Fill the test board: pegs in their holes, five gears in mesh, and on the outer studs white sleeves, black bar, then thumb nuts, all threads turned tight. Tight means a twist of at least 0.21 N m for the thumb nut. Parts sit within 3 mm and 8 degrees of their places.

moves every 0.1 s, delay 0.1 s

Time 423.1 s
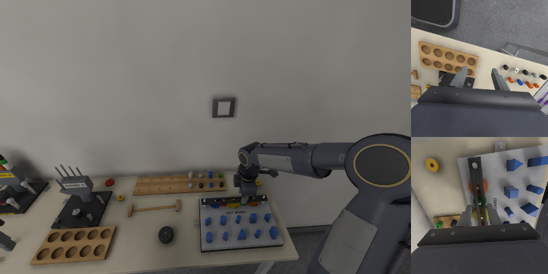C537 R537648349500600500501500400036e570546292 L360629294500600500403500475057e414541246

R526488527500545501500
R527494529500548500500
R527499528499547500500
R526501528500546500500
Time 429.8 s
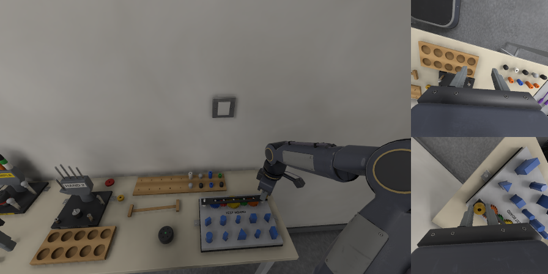C537 R559648350500600500425500433027e573544287 L360629294500600500403500475057e414541246

R500501499500559500500
R500501499500559500500
R500501499500559500500
R500501499500559500500
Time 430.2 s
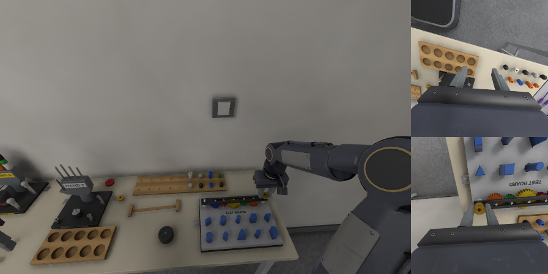C537 R559648350500600500400500504027e571544288 L360629294500600500403500475057e414541246

R500501499500559500500
R500501499500558500500
R500501499500558500500
R500501499500559500500
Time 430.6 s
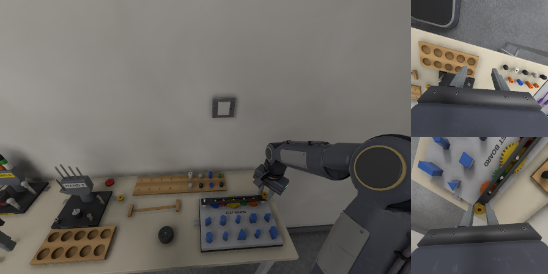C537 R559648350500600500446500584027e566542288 L360629294500600500403500475057e414541246

R500501499500561500500
R500501499500559500500
R500501499500559500500
R499501499500560500500
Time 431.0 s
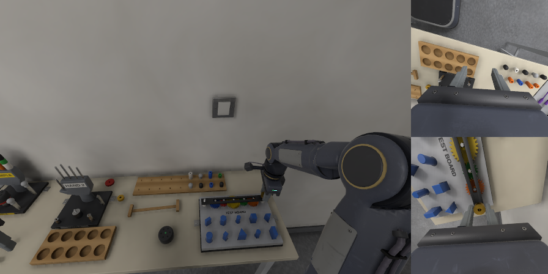C537 R559648350500600500531500595027e561541288 L360629294500600500403500475057e414541246

R499501499500559500500e488499502
R499501499500558500500
R499501499500560500500
R499501499500555500500e471500504
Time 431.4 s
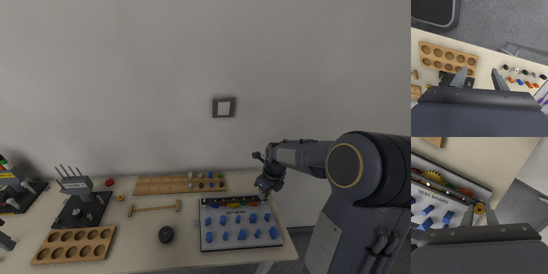C537 R558649350500600500588500547027e557541288 L360629294500600500403500475057e414541246

R499500499500535501500
hold
R499500499500502500500
hold
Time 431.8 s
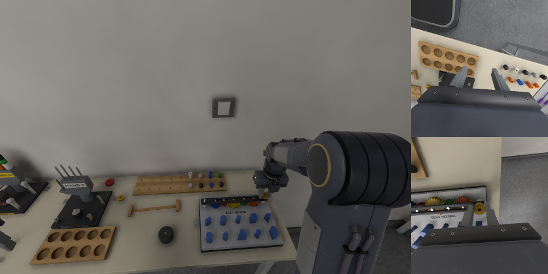C537 R558648349500600500600500506027e549541289 L360629294500600500403500475057e414541246

hold
R500499499500500500500
hold
hold
hold
R500499499500500500500
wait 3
R500499499500500500510
R500500499500499500500
R499501499500495501500e496501502
R499501499500476501500
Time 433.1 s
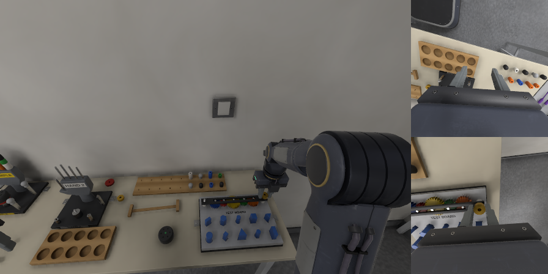C537 R558649349500600500600500509033e548541289 L360629294500600500403500475057e414541246

R500501499500455500500
R502500499500445500500
R501499499500442500500
R501499500500442500500
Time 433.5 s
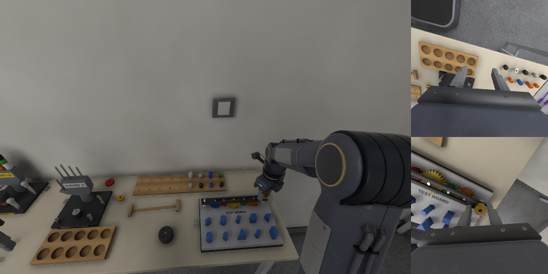C537 R558649349500600500575500566037e553541289 L360629294500600500403500475057e414541246

R501499499500443500500
R501499499500443500500
R500500499500443500500
R500500499500442500500
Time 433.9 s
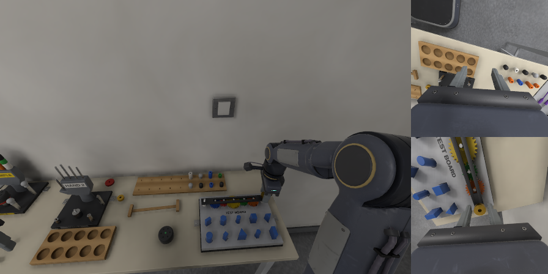C537 R558649349500600500490500599037e561542288 L360629294500600500403500475057e414541246

R501500499499443500500
R501499499499443500500
R501499500500443501500
R500499499500443501500
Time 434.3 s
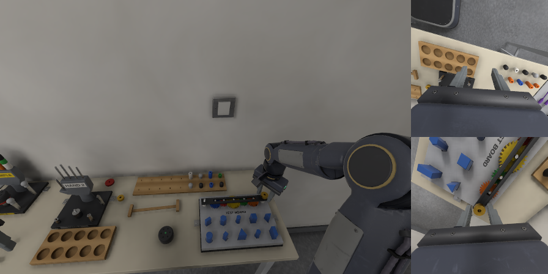C537 R558649349501600499425501567037e565542288 L360629294500600500403500475057e414541246

R501500499500443500500
R500500499500443500500
R500500499500443500500
R501499499500442500500
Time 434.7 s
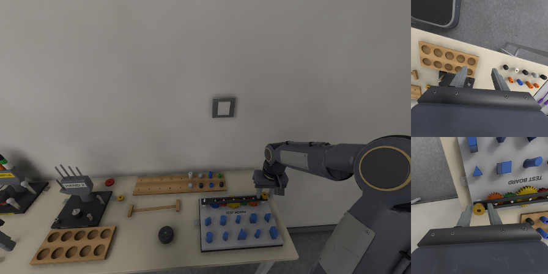C537 R558649349501600500401500488037e569543288 L360629294500600500403500475057e414541246

R501499499500443500500
R500500500500442500500
R500500500500443500500
R500500499500443500500
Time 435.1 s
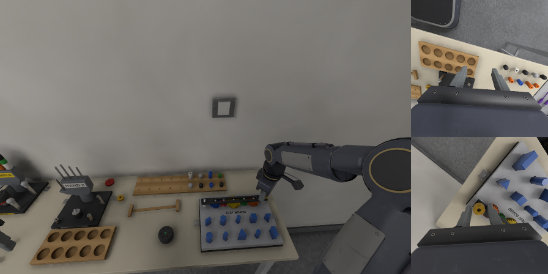C537 R558649349501600500442500418037e573544288 L360629294500600500403500475057e414541246

R501499499500441501500
R500499499500442501500
R500499500500444500500
R500500499500442500500
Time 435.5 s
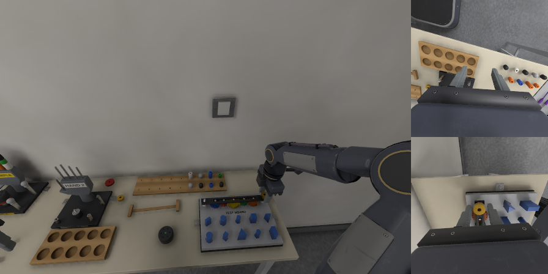C537 R558649349500600500534500406037e577546287 L360629294500600500403500475057e414541246

R501500499500447500463
R501500499501466500500
hold
R500499499500498500500
